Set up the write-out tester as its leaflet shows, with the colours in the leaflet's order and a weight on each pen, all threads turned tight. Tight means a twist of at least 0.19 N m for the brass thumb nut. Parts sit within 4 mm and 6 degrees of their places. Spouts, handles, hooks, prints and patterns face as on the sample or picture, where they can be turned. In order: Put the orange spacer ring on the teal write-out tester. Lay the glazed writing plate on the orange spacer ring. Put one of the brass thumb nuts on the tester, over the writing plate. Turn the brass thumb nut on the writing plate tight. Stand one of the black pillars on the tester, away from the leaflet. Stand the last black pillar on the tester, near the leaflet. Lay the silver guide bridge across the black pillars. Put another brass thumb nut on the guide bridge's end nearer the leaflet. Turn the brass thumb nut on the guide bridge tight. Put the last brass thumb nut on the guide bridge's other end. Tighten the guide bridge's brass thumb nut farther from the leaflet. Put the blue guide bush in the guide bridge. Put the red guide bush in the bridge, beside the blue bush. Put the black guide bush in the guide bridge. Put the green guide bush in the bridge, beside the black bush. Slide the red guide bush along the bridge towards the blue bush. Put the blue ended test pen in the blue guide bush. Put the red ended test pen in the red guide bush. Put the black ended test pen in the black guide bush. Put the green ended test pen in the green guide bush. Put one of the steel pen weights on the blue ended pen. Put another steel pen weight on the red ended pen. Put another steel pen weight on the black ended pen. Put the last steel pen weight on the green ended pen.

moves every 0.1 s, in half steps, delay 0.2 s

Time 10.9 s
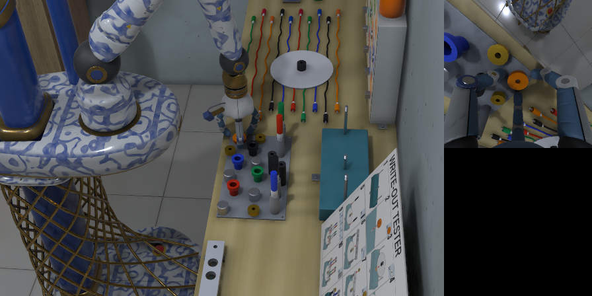C543 R494826605500600500493500600052t500466647i529517646m471517646e470686598

R500498500
hold
R498500498
hold
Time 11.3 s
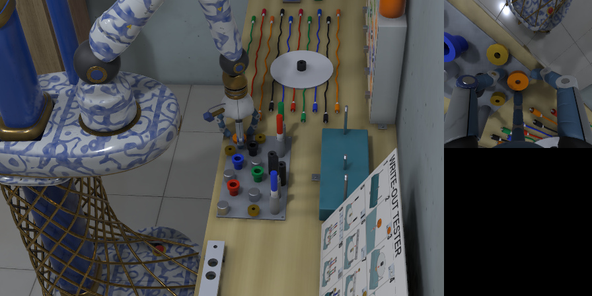C543 R494826605500600500493500600052t500466647i529517646m471517647e470686598

hold
Rt500502500i499499500m501499500
Rt500505500i497498500m504497500
Rt500505500
Rt500505500i497498500m505497500
Rt500505500i497498500m505498500
